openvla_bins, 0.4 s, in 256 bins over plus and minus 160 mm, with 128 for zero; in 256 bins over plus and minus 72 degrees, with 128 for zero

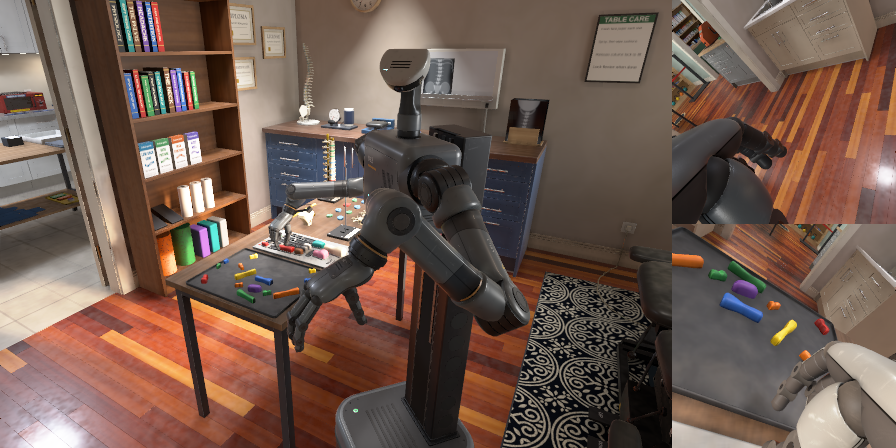R -233 87 1753, 0 93 37, -73 25 -63, 15, tips 17 25 123, 25 68 125, 6 44 74, -13 40 66. L -12 172 700, 1 92 39, 95 -13 29, 96, tips 17 13 122, 29 -106 123, 6 -107 125, -18 -107 121. Base. Camera 833, -1 -92 -39

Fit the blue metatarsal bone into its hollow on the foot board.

111 158 57 127 129 129 39 128 128 128 128 128 128 128 128 128 128 128 128 128 128 128 128 128 128 255 128 128 128 128 128 128 128 128 128 128 128 128 128 128 128
